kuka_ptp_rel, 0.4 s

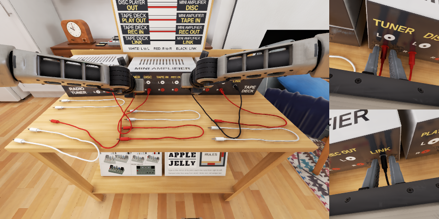R joints 109 31 -118 99 -127 56 87, 603 -125 62, 74 0 -67, 0 -100 0, 21. L joints 106 30 -118 98 -131 56 88, 607 125 42, 75 0 -66, 0 -100 -1, 21. Torso joints 221. Base. Head -1 41. Camera 124 -1 343, 75 -1 -66, -2 -100 0

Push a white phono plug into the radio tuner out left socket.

R: PTP_REL {A1 3.41, A2 6.27, A3 0.66, A4 7.97, A5 2.98, A6 -8.21, A7 -12.34}
L: PTP_REL {A1 5.82, A2 -0.98, A3 1.39, A4 3.82, A5 6.15, A6 13.50, A7 8.15}
